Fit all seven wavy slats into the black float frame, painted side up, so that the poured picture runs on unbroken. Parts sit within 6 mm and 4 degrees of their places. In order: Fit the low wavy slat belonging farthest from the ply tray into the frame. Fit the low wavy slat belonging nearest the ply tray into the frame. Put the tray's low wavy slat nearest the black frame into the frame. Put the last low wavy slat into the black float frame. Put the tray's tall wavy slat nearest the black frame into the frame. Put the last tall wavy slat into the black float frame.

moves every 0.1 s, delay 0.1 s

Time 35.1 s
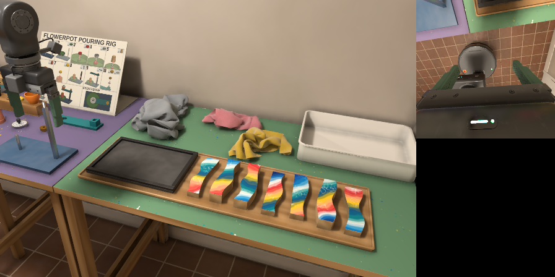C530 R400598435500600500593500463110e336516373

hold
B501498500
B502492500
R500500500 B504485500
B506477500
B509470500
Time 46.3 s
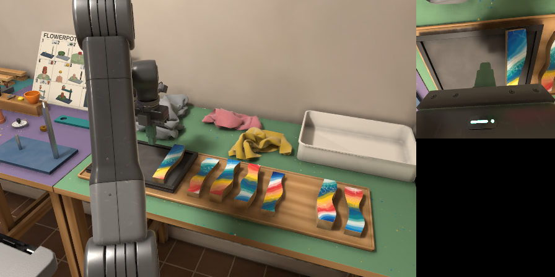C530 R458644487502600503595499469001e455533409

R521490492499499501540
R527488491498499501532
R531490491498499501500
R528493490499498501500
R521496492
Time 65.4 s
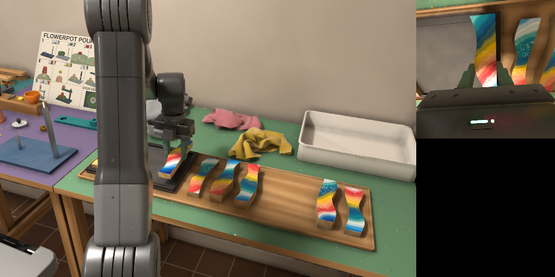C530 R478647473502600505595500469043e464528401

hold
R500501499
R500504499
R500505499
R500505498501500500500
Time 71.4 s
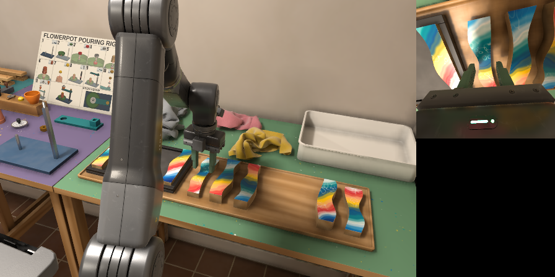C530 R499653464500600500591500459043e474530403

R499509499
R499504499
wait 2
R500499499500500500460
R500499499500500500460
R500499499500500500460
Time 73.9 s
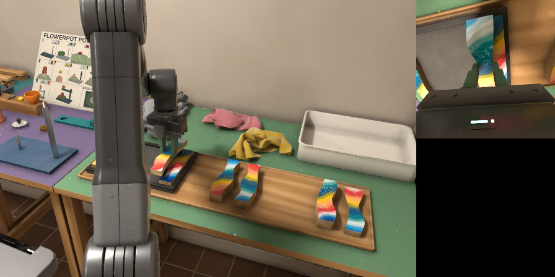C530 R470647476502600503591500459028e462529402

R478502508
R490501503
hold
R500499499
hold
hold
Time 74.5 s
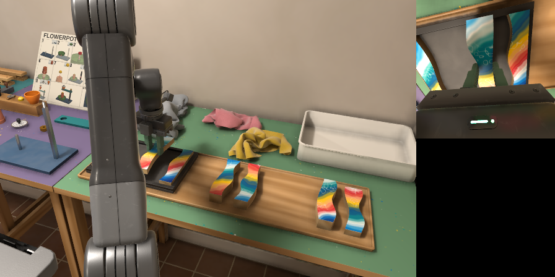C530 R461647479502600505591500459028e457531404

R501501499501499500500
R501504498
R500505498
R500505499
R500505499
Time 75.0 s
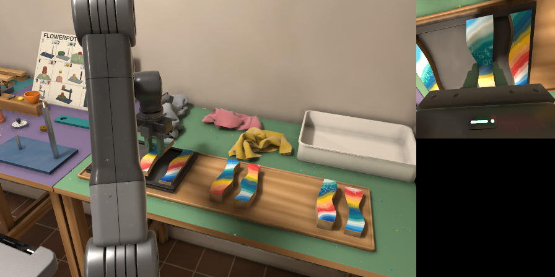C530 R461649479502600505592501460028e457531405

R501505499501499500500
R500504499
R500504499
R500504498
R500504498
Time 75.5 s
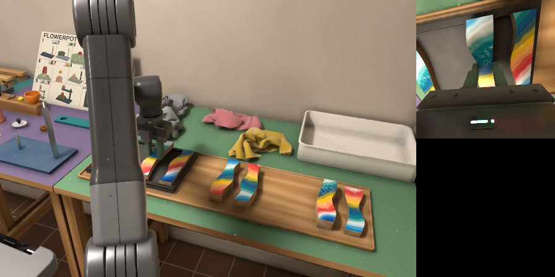C530 R461653479502600506592501461028e456532407

R500502497
R500500496499500500500
R500501497498500500500
R500502499497500501500
R500502499497500501500
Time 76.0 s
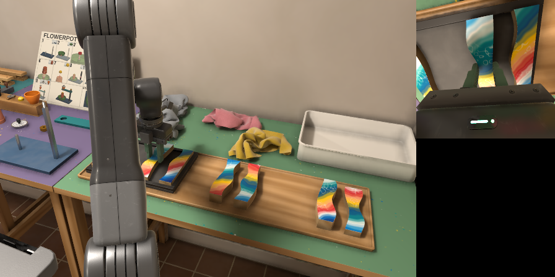C530 R461654478501600504592500461028e456532407

R500502499498500501500
R501502499
R501501499
hold
hold
R500500500500500500515
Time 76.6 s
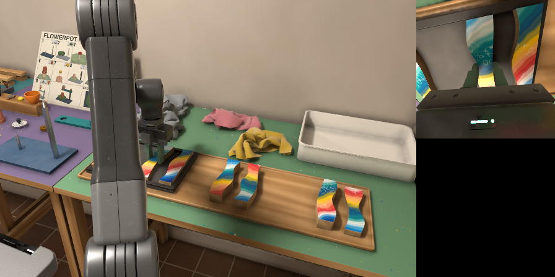C530 R461655478500600501592500461028e456534410

R500500500500500500511
hold
hold
hold
hold
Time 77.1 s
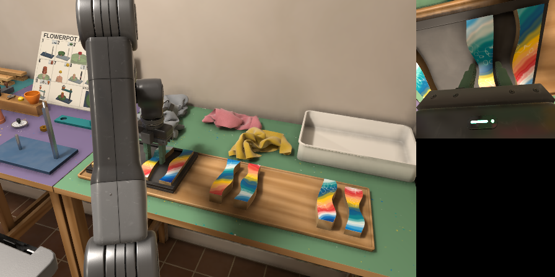C530 R461656479500600501592500461039e456534410

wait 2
R502491498500501500500
R505481497500503500504
R515471494501509500500
R527467489500516500500
R541470484500524500500
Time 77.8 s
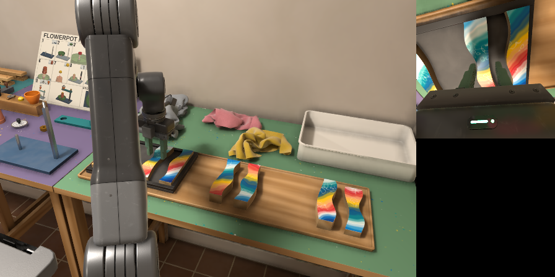C530 R465647477500600501588500452043e460529403

R551478481500530500500
R557488478500533500500
R560496477500535500500
R561500477500536500500
R561500477499537500500
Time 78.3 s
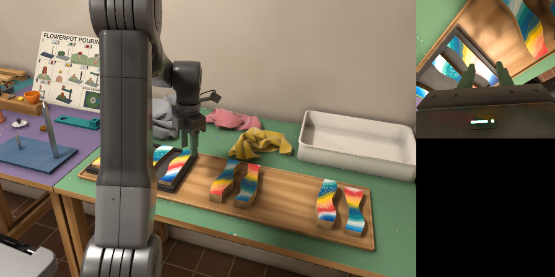C530 R494639467500600501546501411043e472525395

R560499477499537499500
R560500477500536499500
R560500477500536499500
R561500477500536499500
R561500478500536500500
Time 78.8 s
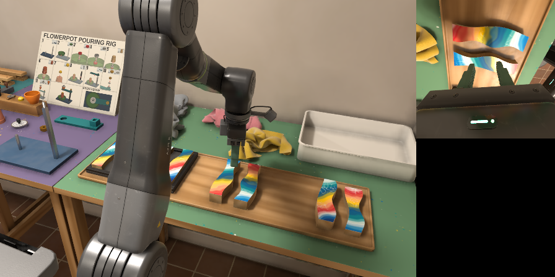C530 R527639455500600500478500402043e485526393

R561500478500537500500
R561500478499537499500
R560502477499536499500
R560504478500536499500
R560505478500536499500
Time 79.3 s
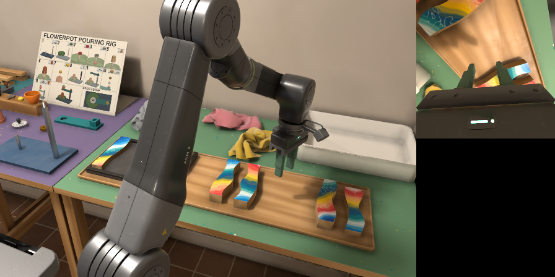C530 R558639444500600500425500434043e499530394

R560506478500536499500
R559506478500535499500
R554506479500533499500
R547505482500529499500
R534503487500521499500
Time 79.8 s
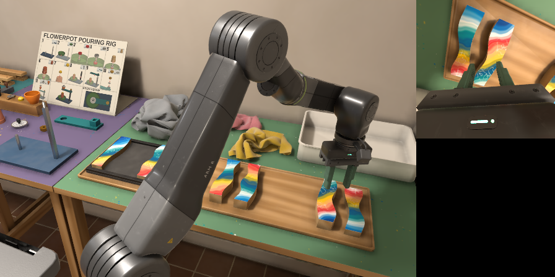C530 R593643432500600500400500500043e521542394

R521502491500513499500
R509500496500507499500
R503499499
R499499500500500500500
hold
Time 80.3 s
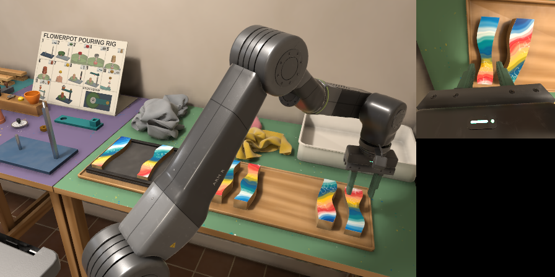C530 R601644429500600500402500518043e525544394

R499500499
R499505499
R499511499
R499517500
R499520500
R499520500
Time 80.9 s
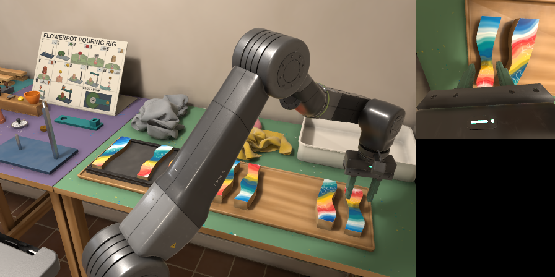C530 R601649429500600500402500518043e527546395

R499519500
R499515499
R498509499
hold
R499500500
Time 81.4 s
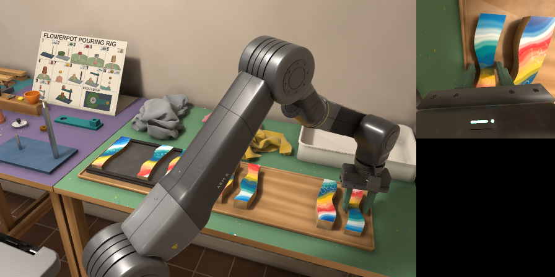C530 R601658429500600500402500518043e530549397

R499499500500500500460
R499499500500500500460
R499499500500500499460
R499499499500500499467
hold
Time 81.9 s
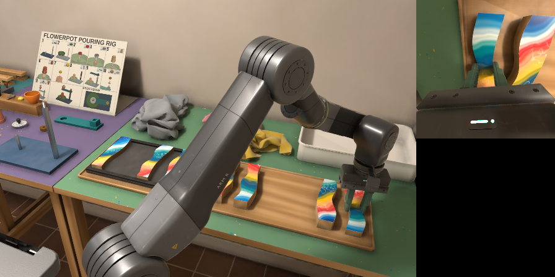C530 R601658429501600500402501518028e530550397

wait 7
R498499500
hold
hold
hold
R499492500
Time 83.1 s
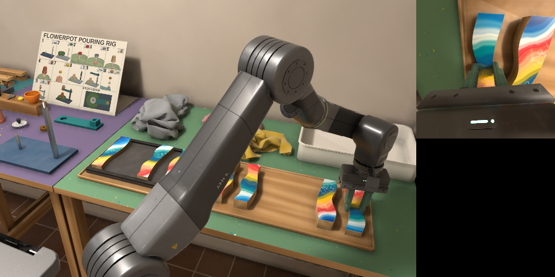C530 R601658429501600500402501518028e529549397

R498484500500499500500
R494474502500497500500
R488469504500494500500
R474472508500486500500
R461480513500478500500
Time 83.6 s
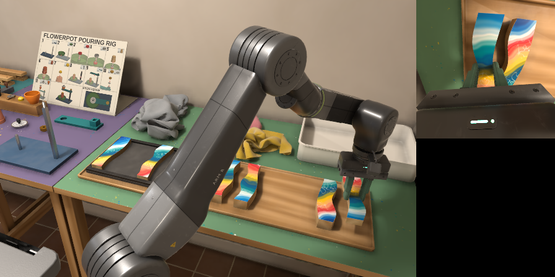C530 R598647431501600500401501510028e525545396

R450489517499472500500
R443496519499468501500
R440499520500466501500
R439499520500466500500
R439499521500466500500
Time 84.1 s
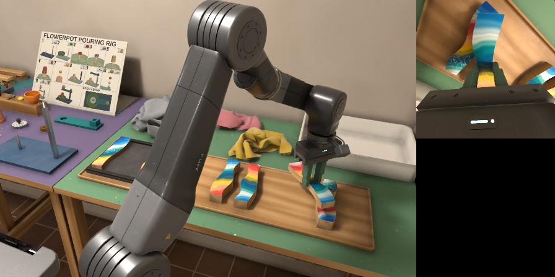C530 R569644440501600499411500455028e508535395

R439499521499466500500
R439499521499466500500
R439499520500466501500
R440499521500466501500
R440499521500466500500
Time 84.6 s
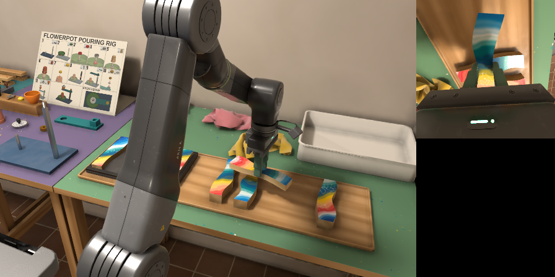C530 R533644453502600499463500407028e487528396

R439499521500466500500
R439499521500466500500
R440499521500465500500
R440499521500465500500
R440500521500466501500
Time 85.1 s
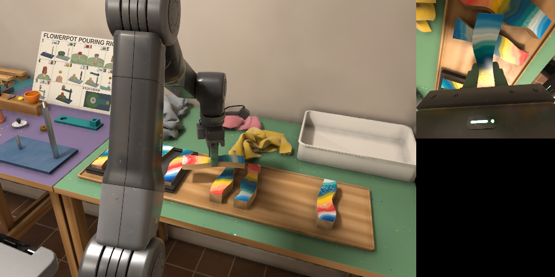C530 R503644463504600500521499402028e475526396

R440501522501466501500
R440502522501466500500
R439503521501466500500
R440504521500466500500
R441505521500466500500
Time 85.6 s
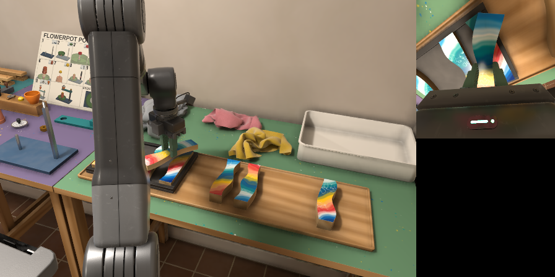C530 R466645475504600503580499440028e459529402

R445504520501469501500
R452504518501473501500
R465503513501480501500
R478501508500487501500
R490499503500494500500
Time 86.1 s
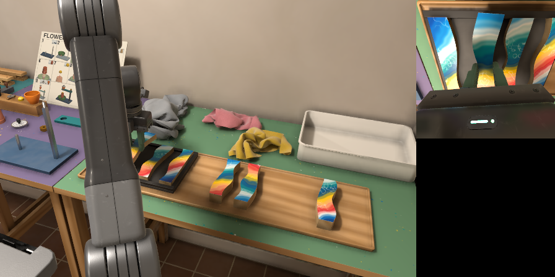C530 R444648483502600505598499479028e450533406

hold
hold
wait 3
R502499499
hold
hold
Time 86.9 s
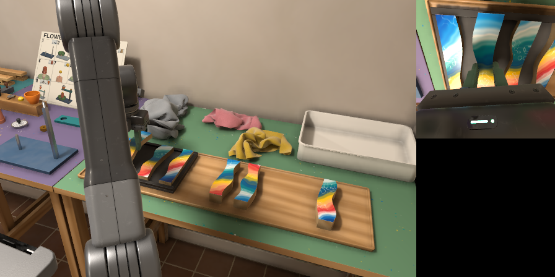C530 R443648484502600505598499482028e449533407

hold
R501500498
R501503498
R501504499501500500500
R501504499
R501505499
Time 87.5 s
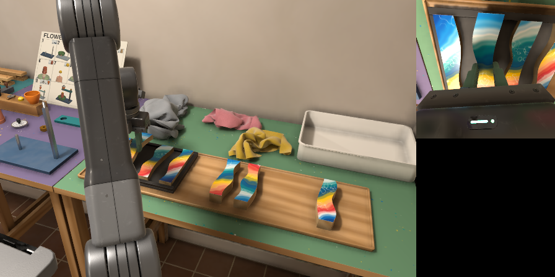C530 R443649484502600505598499482028e448534408

R501505499
R501505498
R501505498501500500500
R500505499
R500504499
